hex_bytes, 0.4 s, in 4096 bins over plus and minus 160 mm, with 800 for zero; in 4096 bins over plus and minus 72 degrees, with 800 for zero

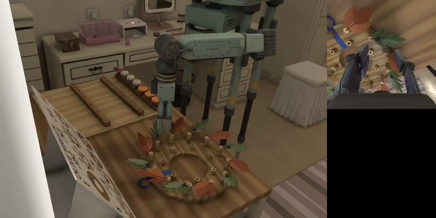R 30 547 824, 0 100 -2, 0 2 100, 53. Base. Camera 672, 3 52 85, 100 -5 0

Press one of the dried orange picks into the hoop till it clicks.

8CBD908028077FDA668F7800800800
